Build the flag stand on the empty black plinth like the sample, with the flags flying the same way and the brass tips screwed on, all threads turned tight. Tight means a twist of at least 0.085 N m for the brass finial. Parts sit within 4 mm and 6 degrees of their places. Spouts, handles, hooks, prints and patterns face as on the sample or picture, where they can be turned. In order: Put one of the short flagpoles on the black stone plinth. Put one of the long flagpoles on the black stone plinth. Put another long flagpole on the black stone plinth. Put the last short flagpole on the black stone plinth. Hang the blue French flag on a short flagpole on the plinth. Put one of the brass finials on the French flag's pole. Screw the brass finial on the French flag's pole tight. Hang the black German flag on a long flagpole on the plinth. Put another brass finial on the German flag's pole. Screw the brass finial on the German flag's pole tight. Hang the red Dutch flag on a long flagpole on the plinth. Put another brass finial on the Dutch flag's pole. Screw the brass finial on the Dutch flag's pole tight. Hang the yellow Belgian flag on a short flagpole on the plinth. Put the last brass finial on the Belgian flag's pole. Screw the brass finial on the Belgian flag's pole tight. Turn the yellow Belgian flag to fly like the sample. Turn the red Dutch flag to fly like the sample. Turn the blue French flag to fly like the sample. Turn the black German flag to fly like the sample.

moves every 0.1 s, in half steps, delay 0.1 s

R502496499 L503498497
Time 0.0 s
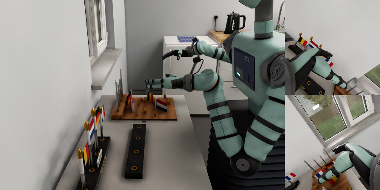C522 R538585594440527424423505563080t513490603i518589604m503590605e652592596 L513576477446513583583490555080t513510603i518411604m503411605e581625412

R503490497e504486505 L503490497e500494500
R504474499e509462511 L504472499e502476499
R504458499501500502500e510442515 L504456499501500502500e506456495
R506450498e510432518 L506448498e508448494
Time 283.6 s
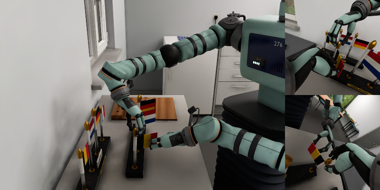C522 R492604428500600500566499425026t512521604i520559605m506559605e526557494 L509617430449553568580500560013t512474605i518448605m504448605e611594372

hold
hold
hold
hold
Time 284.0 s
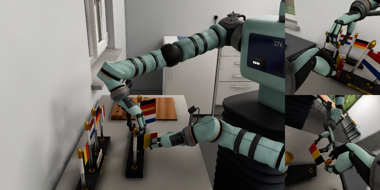C522 R492604428500600500570500429026t512521604i520559605m506559605e527556492 L509617430449553568580500560013t512474605i518448605m504448605e611594372

R504496502501500502500t500504500i500495500m500495500
Rt500509500i500490500
Rt500504500i500495500m500495500
Rt500503500i500495500m500494500
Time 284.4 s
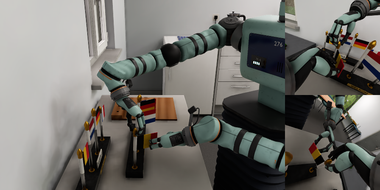C522 R492604428500600500570500429015t512526604i520553605m506555605e527556492 L509617430449553568580500560013t512474605i518448605m504448605e611594372

R504496502500502500500t500499500i500499500m500499500
R504496502500504500500t501506499i499496499m499498499
R505498503500508500500t501509497i499495498m499497498
R504500502498516501500t501507498i499496499m500498499
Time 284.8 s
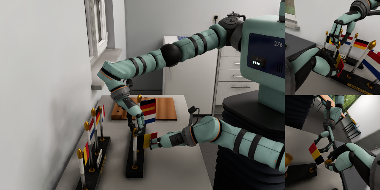C522 R492604428500600501568501427012t512527604i520551605m505552605e527556493 L509617430449553568580500560013t512474605i518448605m504448605e611594372

R501500502498534501500t501507498i499495499m500497499
R500500503500556500500t502508498i499494499m500496499
R498500501500582500500t502510497i499493498m500495498
R498502501498600501500t502512496
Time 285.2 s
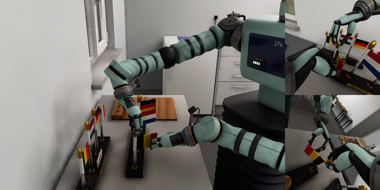C522 R492604428499600501540501409010t512528604i520550605m505550605e524561503 L510617430449553568580500560013t512474605i518448605m504448605e611594372

R501502502498608501500t503514496i498493497m500495498
R503500500497610500500t503516495i498492497m499494498
R503502500497608500500
R503502500498608501500
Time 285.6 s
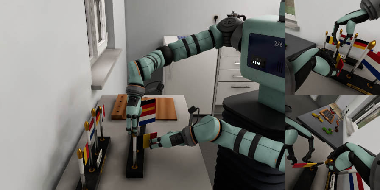C522 R492604428500600501461501408009t511528604i520549605m505550604e523563518 L510617431449553568580500560013t512474605i518448605m504448605e611594372

R502500499498610501500
R502500499498610501500
R502502499501610502500
R500502500501610502500
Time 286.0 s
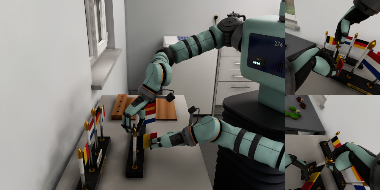C522 R492604428501600500406500466009t511529604i520549605m505550605e524564512 L509617430449553568580500560013t512474605i518448605m504448605e611594372

R501500502501610502500
R503500500501606502500t503511496i499494498m500496498
R503500500503582503500t501504499i500498499m500498499
R504500502503552503500t500499500i500501500m500501500
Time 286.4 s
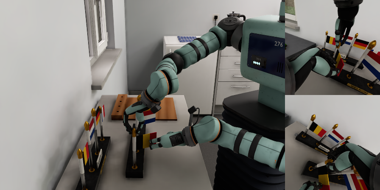C522 R492604427500600499407501536009t511528604i520550605m505550605e530565493 L510617430449553568580500560013t512474605i518448605m504448605e611594372

R505498503501524502500t500499500i500501500m500501500
R504494505500502500500t500498500i500502500m500502500
R505494506500482500500t500498500i500503500m500502500
R507494505500462500500t501494500i500507500m500506500
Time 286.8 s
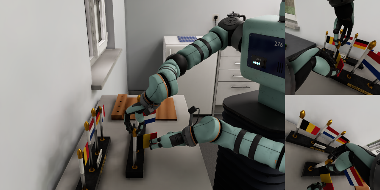C522 R492604427499600500416500554013t511526604i520552605m505552605e533565487 L509617430449553568580500560013t512474605i518448605m504448605e611594372

R505494503502432499500
R504496502502404499500t501496500
R503498503500390500500t501498500e466492596
R501496504499386498500m501501500
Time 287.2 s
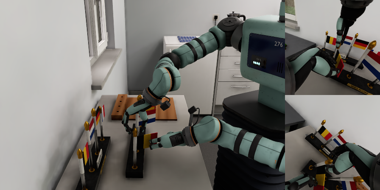C522 R493604427500600501400500499024t512521604i520558605m505558605e528566499 L510617430449553568580500560013t512474605i518448605m504448605e611594372

R501496504500388497500
R500496503500388500500
R501496502499386498500
R498496501499388498500
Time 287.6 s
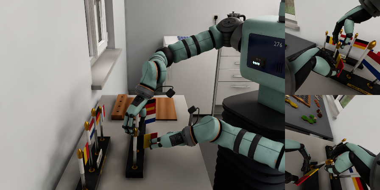C522 R493604428499600502436501423025t512520604i520558605m506558605e523564517 L509617430449553568580500560013t512474605i518448605m504448605e611594372

R497494500499390498500
R499494498499388498500
R500494500499388498500
R502496499499392498500
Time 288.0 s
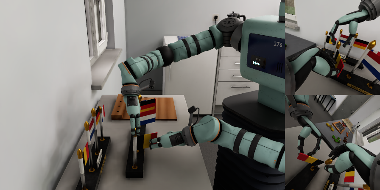C522 R492604428499600501515501401025t512520604i520558605m506558605e523562515 L509617430449553568580500560013t512474605i518448605m504448605e611594372

R503496497500410500500
R504496499500434500500
R504496502500464500500
R504496502501488502500
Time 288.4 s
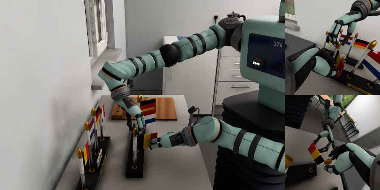C522 R492604428500600500566500425025t512520604i520558605m506558605e526557495 L509617430449553568580500560013t512474605i518448605m504448605e611594372

R504496505
hold
hold
Rt500502500i500498500m500498500
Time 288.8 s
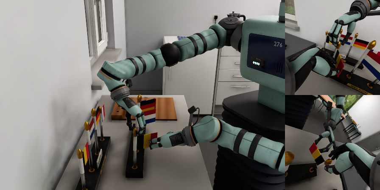C522 R492604428500600500570500429025t512520604i520558605m506558605e526556493 L509617430449553568580500560013t512474605i518448605m504448605e611594372

Rt500507500i500496500m500492500
R504498502500502500500t500509500i500496500m500496500
Rt500503500i500495500m500496500
R505496503500502500500t500503500i500495500m500496500
R505496503500504500500t500498500i500495500
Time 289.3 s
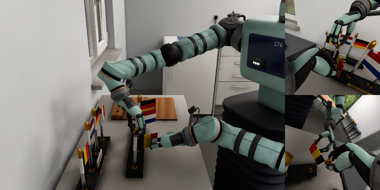C522 R492604428500600500570500428014t512527604i520554605m506553605e526556493 L509617430449553568580500560013t512474605i518448605m504448605e611594372

R503498503500508500500t501505499i499498499m499498499
R503500503500514500500t502512496i499497498m499497498
R501500502500534500500t502518494i499495498m499495497
R500500500498558501500t502515495i499494498
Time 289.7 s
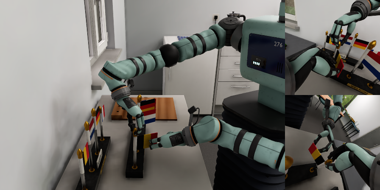C522 R493604428500600501565501424011t512528604i520551605m505551605e525557496 L509617430449553568580500560013t512474605i518448605m504448605e611594372

R498500501498582501500i498493498m500494498
R498502501500600500500i498492497m500493497
R501502502498606501500t502514495
R503500500498608501500
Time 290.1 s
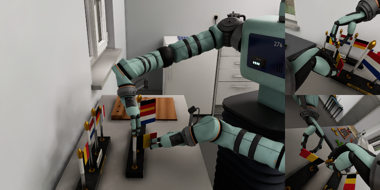C522 R492604428499600502512502401009t512529603i520551605m505551604e523562513 L510617430449553568580500560013t512474605i518448605m504448605e611594372

R503500500497608500500
R502502499497610500500
R502502499498610501500
R502500499501610502500
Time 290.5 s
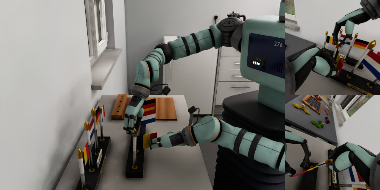C522 R492604428501600500435501424009t512529603i520551604m505550604e522561518 L510617430449553568580500560013t512474605i518448605m504448605e611594372

R500500500501610502500
R500500500501610502500
R501500502501610502500
R501500502503606503500t501511497i499495499m500495499
